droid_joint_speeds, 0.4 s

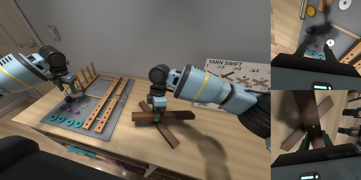R joints 113 11 -87 85 100 -101 -30, 455 -19 95, -28 -9 -96, -92 -26 29, 40. L joints 94 69 -57 97 72 -108 31, 482 498 126, -2 21 -98, 16 -97 -21, 56. Torso joints 399. Base. Head 14 43. Camera 198 20 489, 71 17 -68, 24 -97 0

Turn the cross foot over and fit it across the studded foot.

[0.00, 0.07, -0.12, 0.39, -0.44, 0.31, -0.55, 0.99, -0.27, 0.14, 0.17, -0.49, 0.29, 0.41, 0.70, 0.49, -0.003, 0.000, 0.000, 0.000, 0.00, 0.00]
